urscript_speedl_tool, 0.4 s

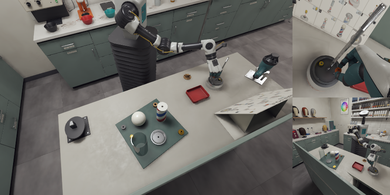R 460 743 686, 17 99 2, 29 -3 -96, 2, tips 15 34 124, 16 57 125, 6 45 63, -10 42 56, -22 42 51. Base. Camera 841, -3 82 57, 100 4 0

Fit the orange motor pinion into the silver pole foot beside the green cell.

speedl(in_tool([-0.003, -0.002, 0.018, 0.00, -0.02, 0.03]), a=5)
rq_move(255)
set_thumb([0.000, 0.000, 0.000])
set_index([0.000, 0.000, 0.000])
set_middle([0.000, 0.000, 0.000])
set_ring([0.000, 0.000, 0.000])
set_little([0.000, 0.000, 0.000])
set_base([0.000, 0.000, 0.000])
